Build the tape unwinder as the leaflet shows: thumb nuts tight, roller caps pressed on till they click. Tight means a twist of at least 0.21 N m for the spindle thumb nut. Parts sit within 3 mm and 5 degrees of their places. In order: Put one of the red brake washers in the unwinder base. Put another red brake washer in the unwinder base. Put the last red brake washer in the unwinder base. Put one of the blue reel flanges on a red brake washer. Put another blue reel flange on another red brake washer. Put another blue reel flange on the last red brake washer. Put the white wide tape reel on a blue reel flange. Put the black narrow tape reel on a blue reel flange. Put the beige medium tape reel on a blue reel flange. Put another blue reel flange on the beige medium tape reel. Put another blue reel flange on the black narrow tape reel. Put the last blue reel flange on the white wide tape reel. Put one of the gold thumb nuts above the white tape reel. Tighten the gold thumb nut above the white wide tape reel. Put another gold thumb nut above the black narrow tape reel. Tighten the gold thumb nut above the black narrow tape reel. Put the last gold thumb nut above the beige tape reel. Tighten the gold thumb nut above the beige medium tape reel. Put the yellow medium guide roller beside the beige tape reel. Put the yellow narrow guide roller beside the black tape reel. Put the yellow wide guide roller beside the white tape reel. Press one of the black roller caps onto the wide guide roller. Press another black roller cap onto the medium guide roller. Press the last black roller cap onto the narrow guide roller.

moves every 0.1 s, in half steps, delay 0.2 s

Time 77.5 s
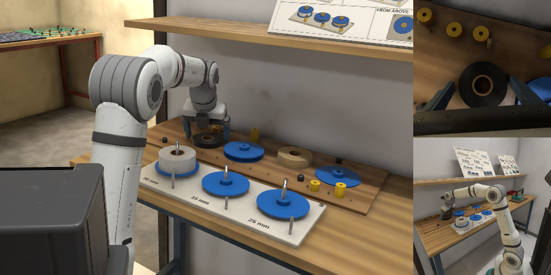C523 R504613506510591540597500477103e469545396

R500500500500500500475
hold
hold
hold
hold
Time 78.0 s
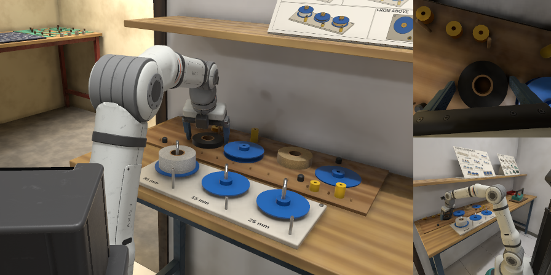C523 R504613506510591540597500477091e469545396

hold
R501494498
R501482496
R502470484
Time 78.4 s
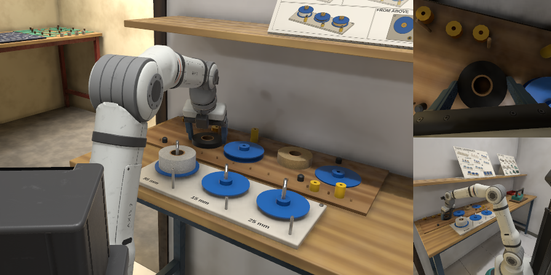C523 R504613506510591540597500477088e469545396

R504462464
R507458438
R511462416
R513468402498502499500
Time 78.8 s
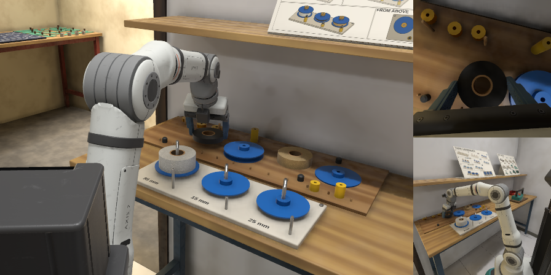C523 R504605499510591540597500476088e468542389

R516472399
R517472397
R517474397
R517476397
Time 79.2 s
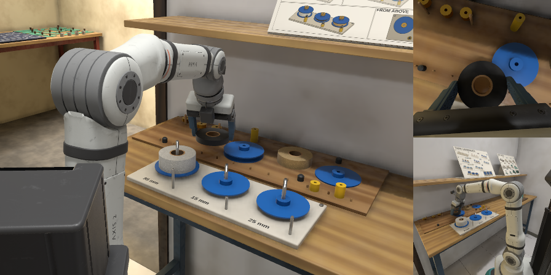C523 R508599478510591540597500476088e463539371

R519476397
R518480401500502500500
R516486405
R513496418
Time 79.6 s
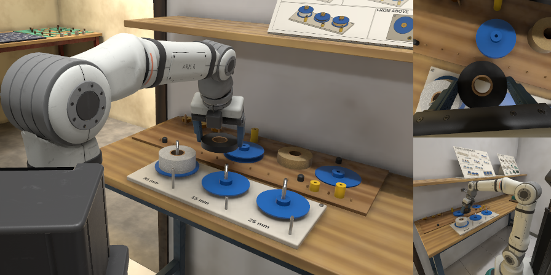C523 R511594457511591541597500475088e454539355

R511506432
R509520455
R507536477
R502546492
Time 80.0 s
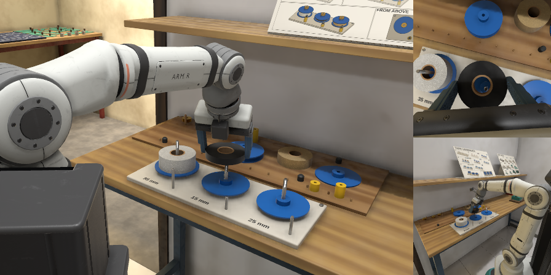C523 R513596442511591541597500475088e447540348

R501544498498502499500
R500532500
R499520502
R500510500
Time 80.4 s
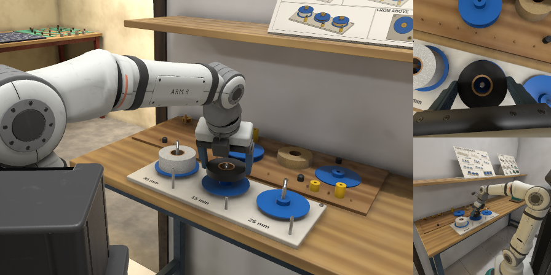C523 R513604441511591539597499474088e447540348

hold
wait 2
R500502500
R499506502
R499508502
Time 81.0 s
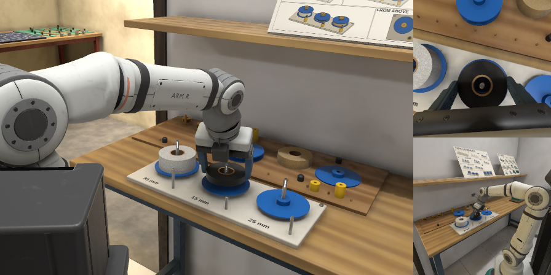C523 R513606441511591539597499474088e447540348

R500508500
R500506500
R500508500
hold
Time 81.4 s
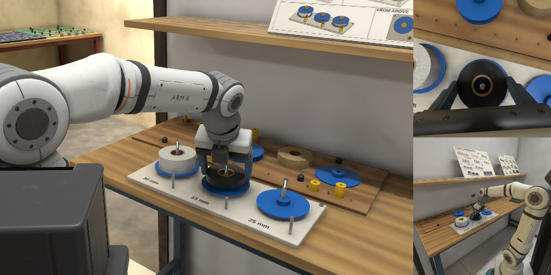C523 R513607441511591540597499474088e447540349

hold
R500500500502500501500
R500494500
R500494500502500501500
R500498500
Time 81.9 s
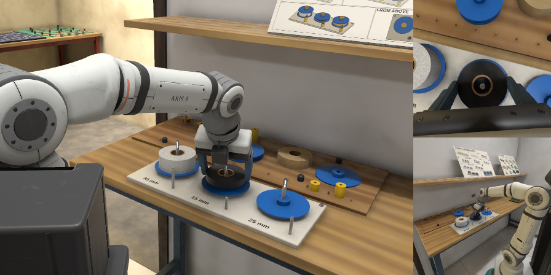C523 R513607441511591540597499474088e447540348

R500504500
R500506500
R500506500
R500508500
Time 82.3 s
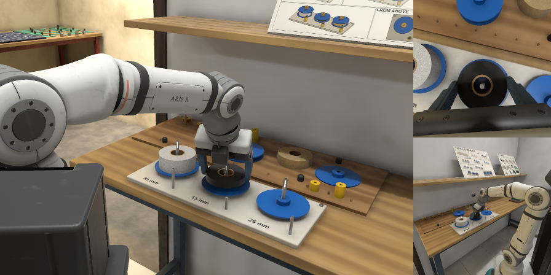C523 R513607441511591541597500474088e447540348

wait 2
R500500500
R500492500
hold
R500494500
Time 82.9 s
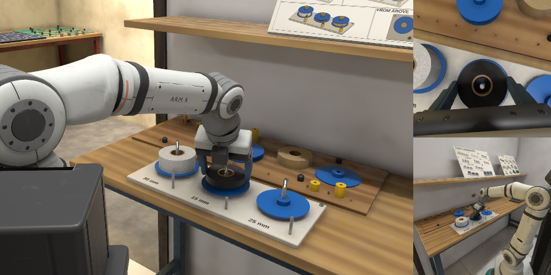C523 R513607441511591541597500474088e447540348

hold
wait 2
R500502500
R500504500
R500506500
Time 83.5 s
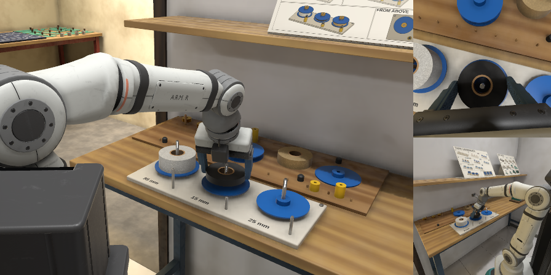C523 R513606441511591541597500474088e447540348

R500508500
R500508500
R500508500
hold
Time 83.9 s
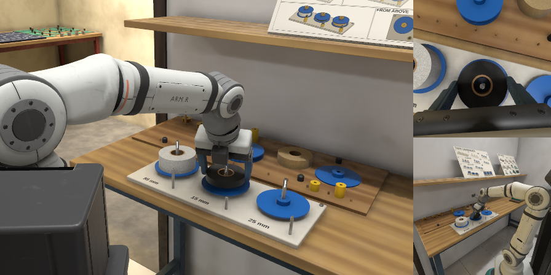C523 R513607441512591541597499474088e447540348

R500510500
hold
hold
R500502500
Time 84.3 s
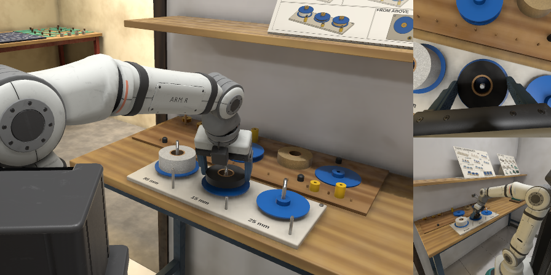C523 R513607441512590541597499474088e446540348

R500494500
hold
R500498500
R500504500
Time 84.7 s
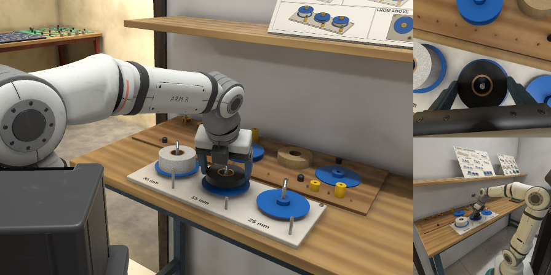C523 R513606441511591541597500474088e447540348

R500506500
R500506500
R500506500
R500504500
